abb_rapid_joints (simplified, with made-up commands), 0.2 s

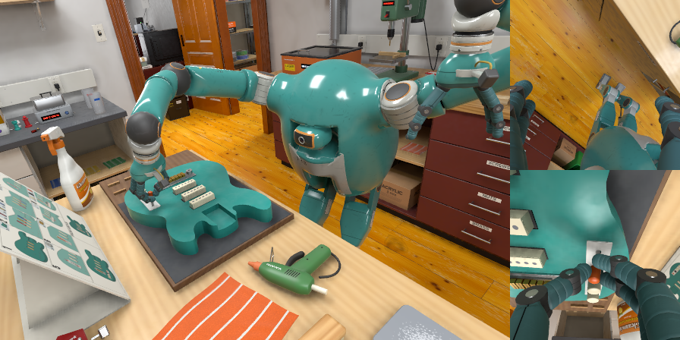R joints 127 51 -102 70 -80 100 -133, 591 -254 965, -9 -40 -91, 99 -12 -5, 3, tips 0 -12 146, 12 5 146, -12 11 147. L joints 84 124 -24 119 -48 110 -23, 287 380 1133, 0 1 -100, 50 -87 -1, 126, tips 0 75 145, 12 -74 147, -12 -74 147. Torso joints 408. Base. Camera 959 438 1397, -67 -57 -48, -60 79 -11
T_ROB_R: MoveAbsJ [127.1,50.9,-101.8,69.6,-79.9,100.2,-133.0], v10, fine, tool0;
T_ROB_R: g_MoveTo 3.4;
T_ROB_R: Set_thumb [0.0,-12.3,145.8];
T_ROB_R: Set_index [11.5,5.2,145.5];
T_ROB_R: Set_middle [-11.5,11.2,146.6];
T_ROB_L: MoveAbsJ [84.4,123.9,-24.4,119.2,-47.6,109.5,-23.3], v10, fine, tool0;
T_ROB_L: g_MoveTo 126.1;
T_ROB_L: Set_thumb [0.0,75.1,145.4];
T_ROB_L: Set_index [11.5,-74.0,146.6];
T_ROB_L: Set_middle [-11.5,-74.0,146.6];
Set_torso [408.1];
Set_base [0.0,0.0,0.0];

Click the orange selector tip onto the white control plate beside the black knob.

T_ROB_R: MoveAbsJ [127.1,49.0,-102.9,69.2,-81.6,101.5,-135.3], v40, fine, tool0;
T_ROB_R: g_MoveTo 0.0;
T_ROB_R: Set_thumb [0.0,-9.6,144.6];
T_ROB_R: Set_index [11.5,5.8,145.5];
T_ROB_R: Set_middle [-11.5,7.3,145.2];
Set_base [-0.1,0.1,0.0];
